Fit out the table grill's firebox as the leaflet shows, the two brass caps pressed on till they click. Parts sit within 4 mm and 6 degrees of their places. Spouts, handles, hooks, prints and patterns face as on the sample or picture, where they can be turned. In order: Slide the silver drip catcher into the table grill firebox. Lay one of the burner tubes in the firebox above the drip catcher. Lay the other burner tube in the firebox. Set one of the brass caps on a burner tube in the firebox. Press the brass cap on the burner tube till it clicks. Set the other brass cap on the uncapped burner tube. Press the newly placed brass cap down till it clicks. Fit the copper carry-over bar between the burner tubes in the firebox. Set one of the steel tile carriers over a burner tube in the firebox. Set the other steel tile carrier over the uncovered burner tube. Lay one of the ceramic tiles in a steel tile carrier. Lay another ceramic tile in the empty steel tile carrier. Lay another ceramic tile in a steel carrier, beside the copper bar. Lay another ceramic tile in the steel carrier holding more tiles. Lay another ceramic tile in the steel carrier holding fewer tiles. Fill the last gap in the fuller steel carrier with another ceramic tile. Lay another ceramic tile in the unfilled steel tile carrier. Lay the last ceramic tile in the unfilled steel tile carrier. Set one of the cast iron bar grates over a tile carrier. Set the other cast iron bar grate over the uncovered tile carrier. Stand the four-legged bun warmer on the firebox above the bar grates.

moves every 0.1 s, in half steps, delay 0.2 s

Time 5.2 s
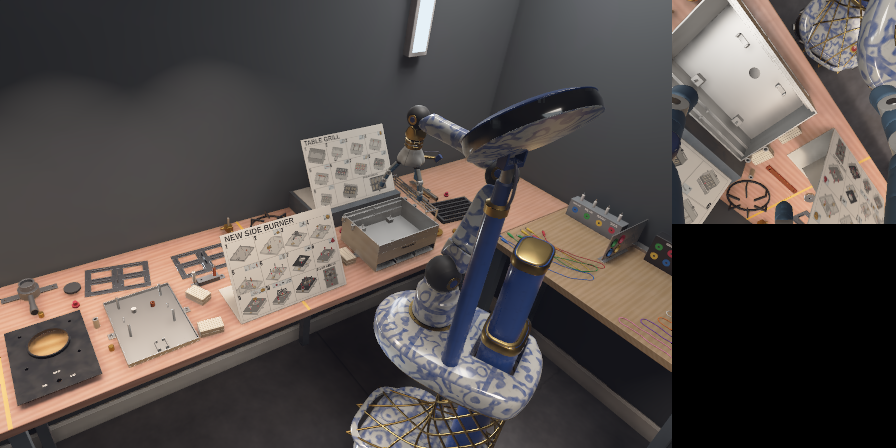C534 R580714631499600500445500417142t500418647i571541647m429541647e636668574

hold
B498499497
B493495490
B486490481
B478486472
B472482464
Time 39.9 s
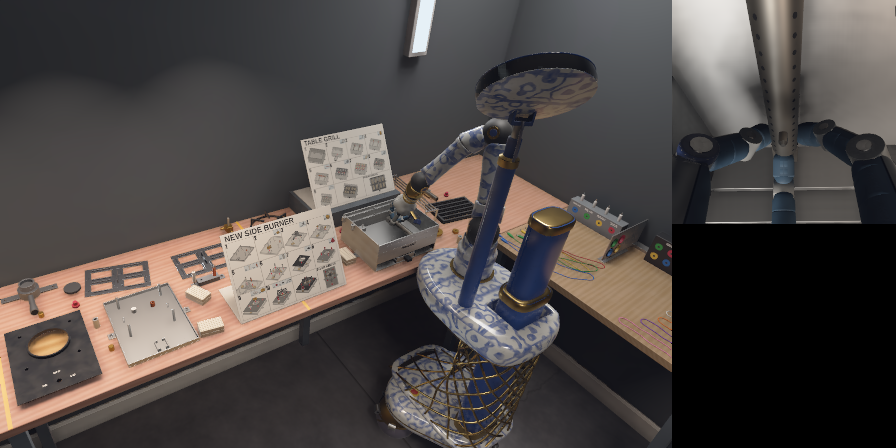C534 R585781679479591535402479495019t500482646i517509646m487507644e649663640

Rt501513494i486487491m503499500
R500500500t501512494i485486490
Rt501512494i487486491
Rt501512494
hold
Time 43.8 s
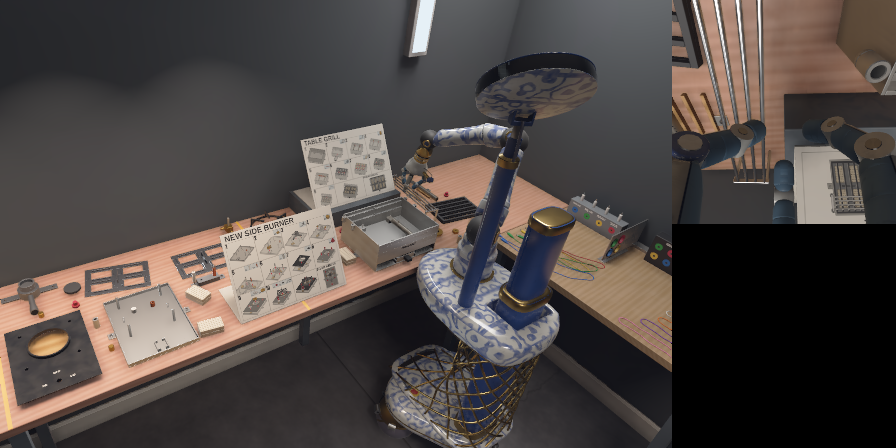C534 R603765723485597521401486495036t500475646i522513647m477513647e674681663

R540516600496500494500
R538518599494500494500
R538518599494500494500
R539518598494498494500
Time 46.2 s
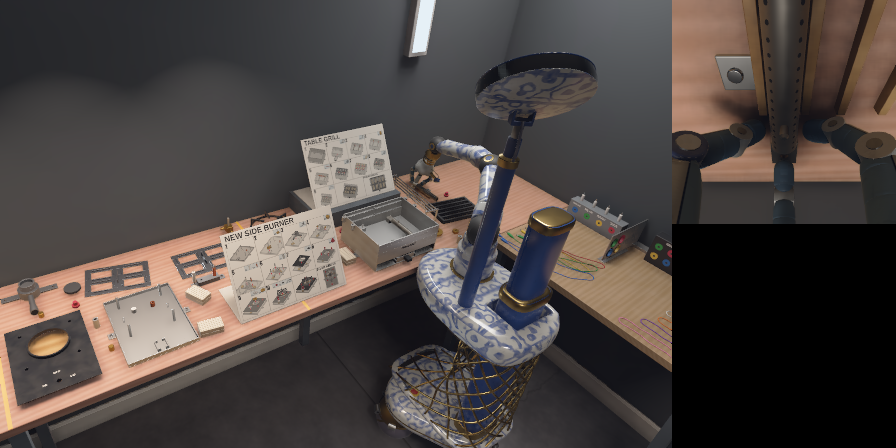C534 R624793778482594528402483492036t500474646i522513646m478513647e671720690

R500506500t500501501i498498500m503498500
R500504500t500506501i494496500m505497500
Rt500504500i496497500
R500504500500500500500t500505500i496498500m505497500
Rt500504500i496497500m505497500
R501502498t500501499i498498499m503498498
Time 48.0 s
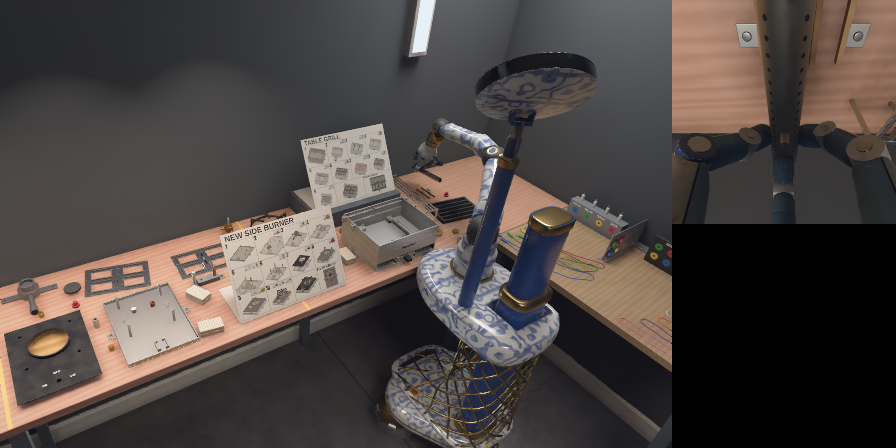C534 R622768774482594529402483492018t500482645i516510646m488507644e671708685

R454482404
R453490402500498500500
R450492403
R449492402t501511495i488487492m504498499
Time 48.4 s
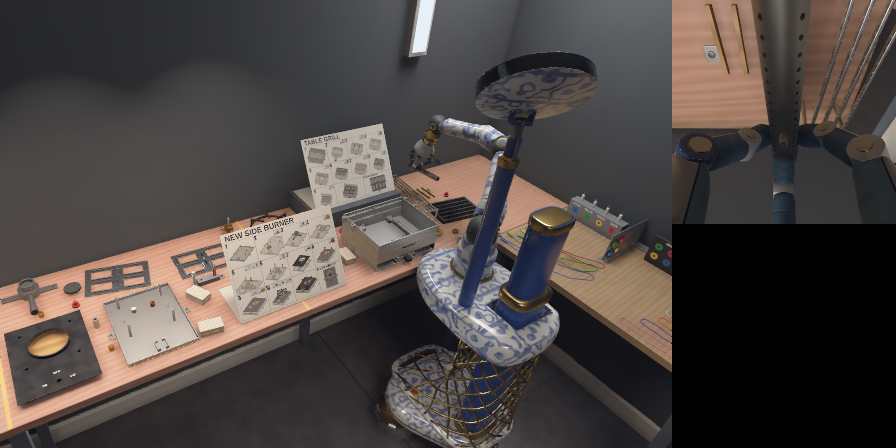C534 R613760756482594529402484493018t500482646i516510646m488507644e674693675

R449494402
R448496404
R446496404
R445496406i488487491m502499499
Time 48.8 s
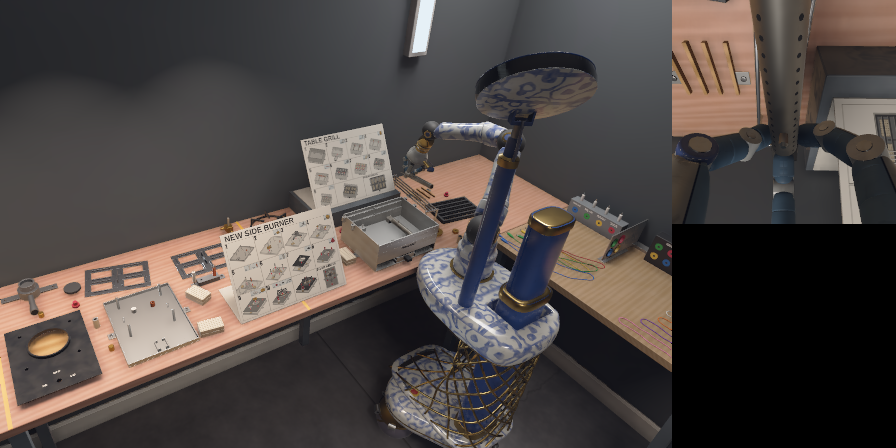C534 R602758735482594530402484492018t500482646i516509646m488506644e673682665

R445496406
R444498405
R441498406499500502500
R440498408t501511495i488486492m501499500
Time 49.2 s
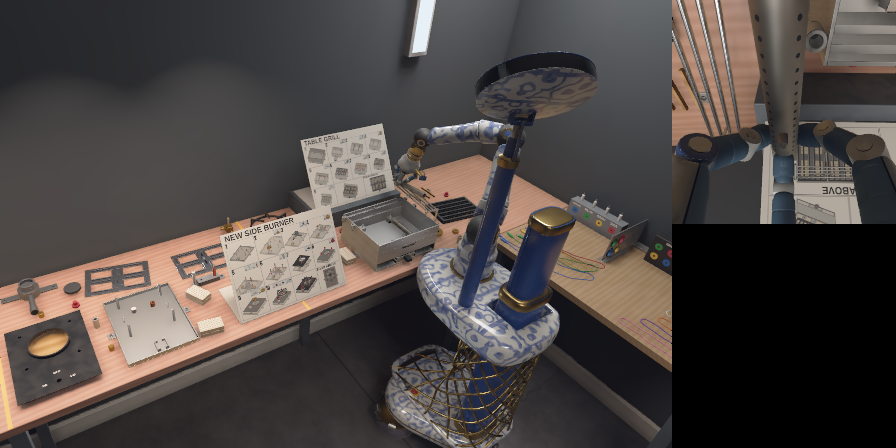C534 R592758717482594530402484492018t500482646i516509646m488506644e668674657

R440500408
R440500410
R440500410499500502500
R442502411
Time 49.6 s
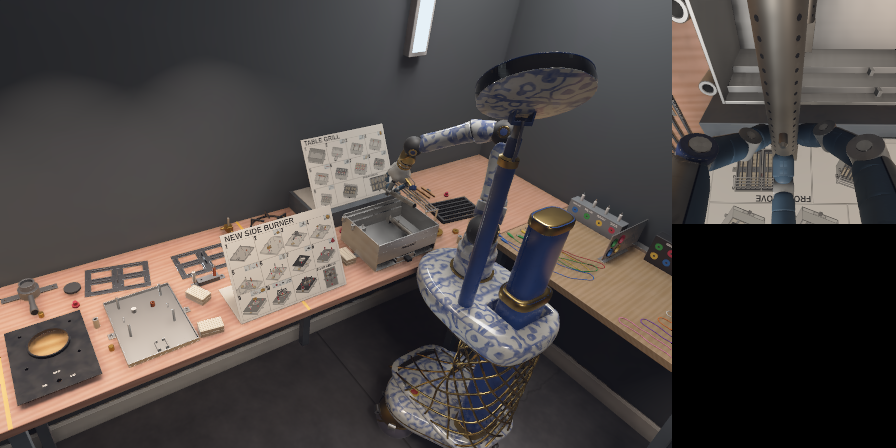C534 R577757694482594530402483492018t500482646i516509646m488507644e658667649

R442502411
R444500416
R449500421
R459500440499500502500t501510495i490488492m500500501
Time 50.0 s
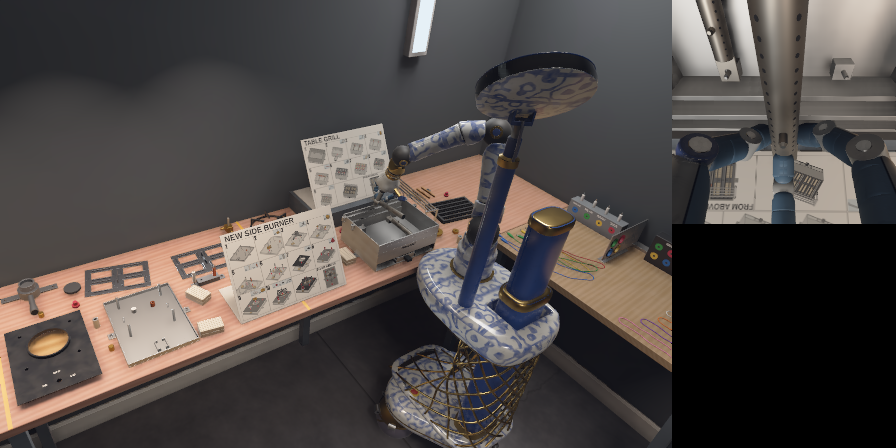C534 R564758675481593530402483493018t500482646i516509646m488506644e648664642

R473500461t501508496i492490494m499501500
R487500481t501508496i491490494m499501500
Rt501508496
Rt501508496
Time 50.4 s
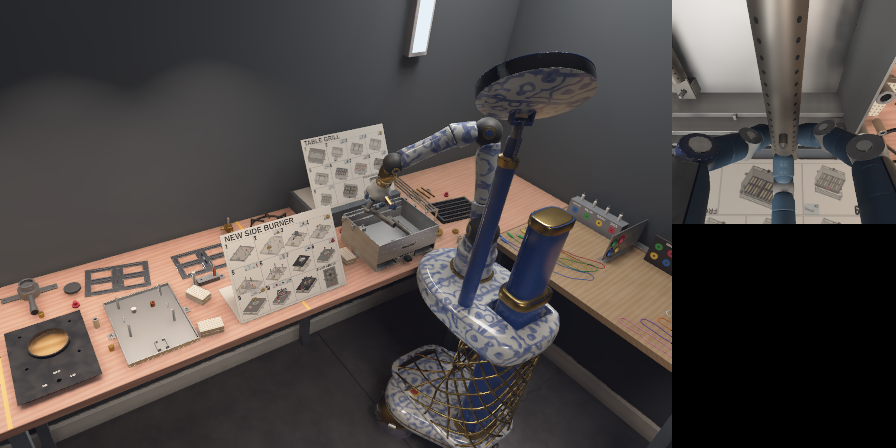C534 R555758662481593531402482493018t500482645i516509646m487507645e640663640

hold
R500502500
R500518500502500501500
R500538500504500501500
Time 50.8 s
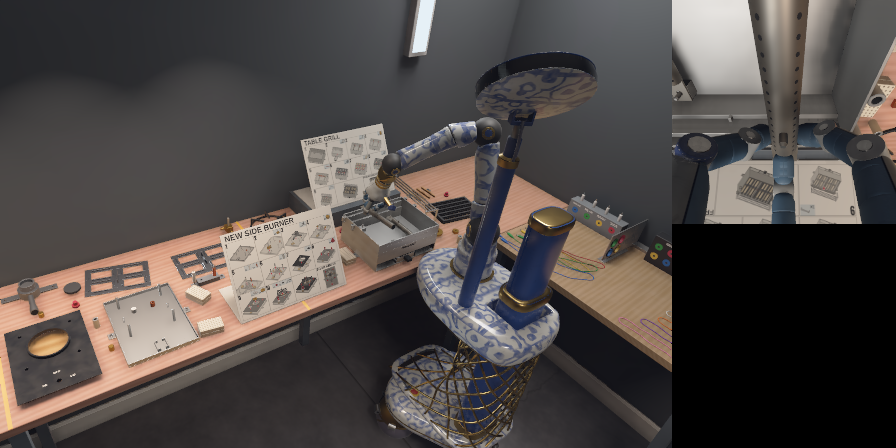C534 R555758661481593530402482493019t500482645i516509646m487507644e640664640

R503558499505502504500t501509496
R503570499507502504500t501510496i489489493m501499500e470520532
R501566498505502504500t501511495i488488492m502498500e470530551
R500558500503502503500t501512494i487487491m503498499e473532554
